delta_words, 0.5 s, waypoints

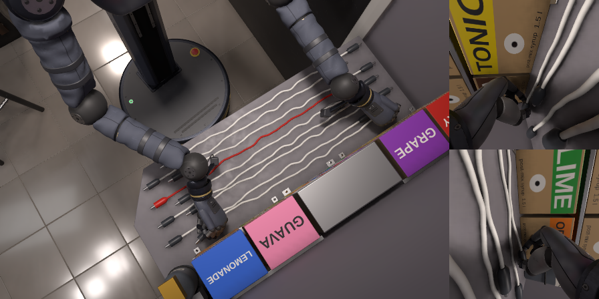R -51 1102 -23, -35 70 -62, 83 -7 -56, 4, tips 12 32 124, 16 59 124, 6 44 70, -10 40 61, -21 40 55. L 492 1100 340, 61 71 36, -55 6 83, 3, tips 13 -34 124, 16 -60 125, 6 -44 70, -10 -40 62, -21 -40 56. Camera 1117, 0 98 20, 100 0 0

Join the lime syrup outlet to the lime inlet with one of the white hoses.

R left 31 up 76 away 56 ccw 2 tipleft 1 close 4t504514496i502489497m500500494r500501496l500501496 L left 45 up 78 away 63 tipaway 1 cw 2 close 3t503483495i503516494m500500494r500499496l500499497
